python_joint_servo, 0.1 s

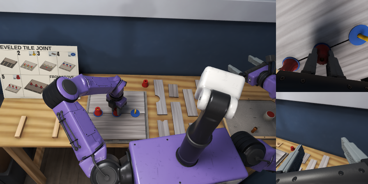R joints 147 122 77 144 61 76 -17, 416 -375 393, 94 16 -29, 22 -95 21, 94. L joints 125 27 36 106 101 59 -7, 482 163 50, 0 0 -100, -71 -71 0, 26. Torso joints 732. Base. Camera -183 236 1048, 60 -16 -78, -19 -98 6
right.servo_j([2.572, 2.133, 1.339, 2.509, 1.062, 1.327, -0.288])
right.gripper.move(0.094)
left.servo_j([2.183, 0.473, 0.620, 1.846, 1.767, 1.029, -0.129])
left.gripper.move(0.026)
torso.move(0.732)
base.move(0.000, 0.000, 0.000)

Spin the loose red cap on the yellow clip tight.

left.servo_j([2.184, 0.472, 0.620, 1.846, 1.768, 1.028, -0.112])
left.gripper.move(0.042)
